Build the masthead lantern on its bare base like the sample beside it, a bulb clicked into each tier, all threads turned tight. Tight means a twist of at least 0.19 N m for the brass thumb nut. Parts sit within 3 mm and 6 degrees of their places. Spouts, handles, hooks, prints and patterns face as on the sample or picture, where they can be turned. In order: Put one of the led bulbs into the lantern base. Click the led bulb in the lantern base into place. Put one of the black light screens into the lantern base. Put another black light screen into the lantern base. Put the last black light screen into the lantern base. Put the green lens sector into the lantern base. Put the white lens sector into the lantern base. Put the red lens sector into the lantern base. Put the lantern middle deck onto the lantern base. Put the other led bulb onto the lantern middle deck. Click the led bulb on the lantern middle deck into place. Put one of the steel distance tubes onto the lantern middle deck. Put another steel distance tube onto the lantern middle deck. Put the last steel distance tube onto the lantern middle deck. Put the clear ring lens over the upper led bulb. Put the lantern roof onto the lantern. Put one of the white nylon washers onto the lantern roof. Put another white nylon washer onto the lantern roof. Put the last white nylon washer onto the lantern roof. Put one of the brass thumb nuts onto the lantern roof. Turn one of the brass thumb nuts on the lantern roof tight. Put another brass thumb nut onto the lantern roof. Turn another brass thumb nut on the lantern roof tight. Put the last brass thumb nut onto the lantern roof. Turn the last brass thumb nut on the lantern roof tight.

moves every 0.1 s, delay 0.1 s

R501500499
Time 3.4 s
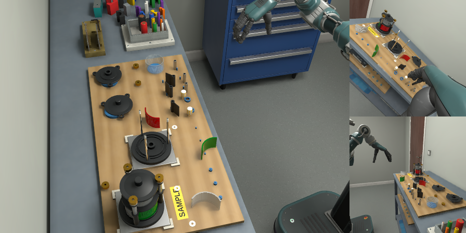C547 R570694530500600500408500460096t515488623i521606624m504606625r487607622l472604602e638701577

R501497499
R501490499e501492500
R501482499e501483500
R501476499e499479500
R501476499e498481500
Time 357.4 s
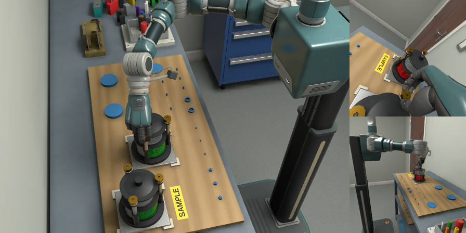C547 R477727445498600500499500400016t513531624i523561625m506562625r490543556l478542551e503668545

R501499498500509500500
R501499498500509501500
R501499499500509501500
R501499499500509500500
R500499498500510500500t512533485
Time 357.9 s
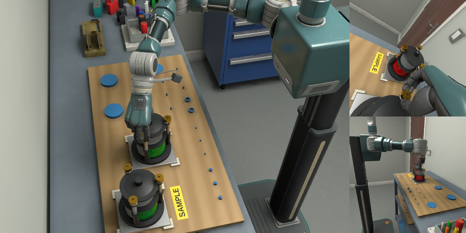C547 R477727445498600500484500401016t512531624i523561625m506563625r490543556l478542551e504666546

R500499498500510501500e500492501
R500499499500509501500
R500499498500509500500
R500499499500510500500
R501500499500499500500
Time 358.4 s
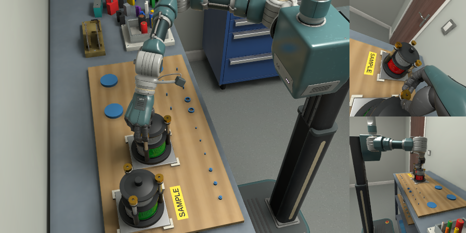C547 R477727445499600500470500405016t513531624i523561625m506563625r490543556l478542551e504664546

hold
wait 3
Rt510527489i498487496m500488495
Rt504511497i499495498m500495498
Rt500499500i500501500m500501500
Rt500499500i500501500
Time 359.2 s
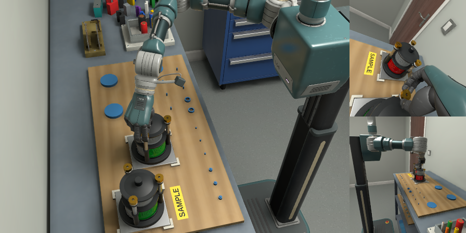C547 R477727445499600500471500404017t513530624i523562625m506563625r490543556l478542551e504664547

Rt501499500i500502500m500502500
Rt501499500i500502500m500502500
Rt501495500i500506500m500505500r500499501l500500501
Rt502494499i500506500m500505500r500498504l500498504
Rt502496500i500504500m500503500r500499503l500499503
Rt501499500r500499506l501498505
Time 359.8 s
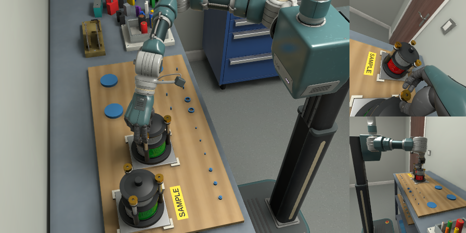C547 R477727445499600500471500404028t514525624i523568625m506568625r490542557l478541552e504664547

Rl500500503
Rt500501500r500499503l500500503
R502499500r500500502l500500502
R502494500m501500500r500500502
R501488499r500500502
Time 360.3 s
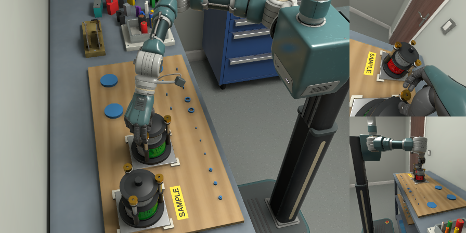C547 R477727445499600500471500404030t515524624i523569625m506569625r490541563l478540557e504664547

R502478499r500500502l501500501
R503470500
R507465505r500499501
R511463511l500499501e506481512
R518467518
